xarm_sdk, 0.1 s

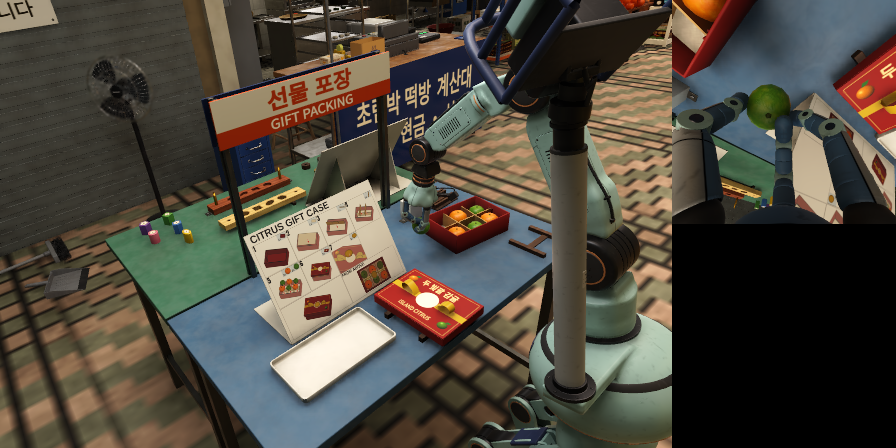R 461 14 136, 15 2 -99, -19 98 -1, 34, tips 0 -52 148, 9 8 147, 10 -6 126. Base. Camera -350 893 877, 69 -50 -52, -63 -77 -9
arm.set_servo_cartesian([460.8, 14.0, 135.6, -179.5, 8.6, -168.8])
arm.set_gripper_position(202)
arm.move_thumb(0.0, -51.7, 148.1)
arm.move_index(8.8, 7.9, 147.2)
arm.move_middle(9.5, -5.8, 126.0)
base.move(0.0, 0.0, 0.0)

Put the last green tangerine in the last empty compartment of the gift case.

arm.set_servo_cartesian([474.1, -40.3, 132.5, -178.4, 2.7, -163.7])
arm.set_gripper_position(113)
arm.move_thumb(0.0, -41.6, 147.1)
arm.move_index(6.8, 0.8, 145.0)
arm.move_middle(6.9, -7.5, 127.6)
base.move(0.0, -0.1, 0.0)
